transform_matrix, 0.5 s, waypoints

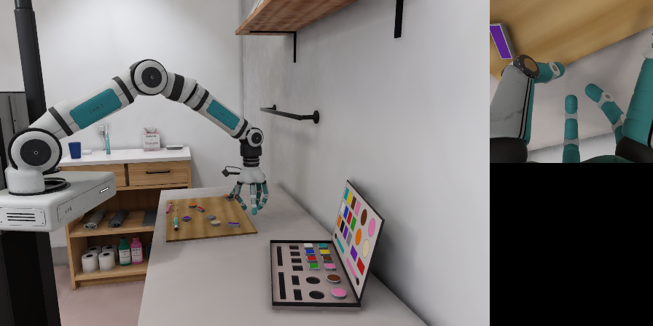R 586 397 59, 0 -1 -100, 88 47 0, 38, tips 0 -27 147, 113 -36 129, 16 22 147, -16 21 147, -113 -37 129. Base. Camera 717 -851 474, -12 97 -20, 99 12 -2
matrix: -0.473 0.881 -0.002 0.586 0.881 0.473 -0.005 0.397 -0.004 -0.005 -1.000 0.059; gripper: 0.038; thumb: 0.000 -0.027 0.147; index: 0.113 -0.036 0.129; middle: 0.016 0.022 0.147; ring: -0.016 0.021 0.147; little: -0.113 -0.037 0.129
base: 0.000 0.000 0.000

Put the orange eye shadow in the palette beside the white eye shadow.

matrix: -0.642 0.766 0.003 0.486 0.766 0.642 0.000 0.576 -0.002 0.003 -1.000 0.060; gripper: 0.037; thumb: 0.000 -0.026 0.146; index: 0.113 -0.037 0.129; middle: 0.015 0.021 0.147
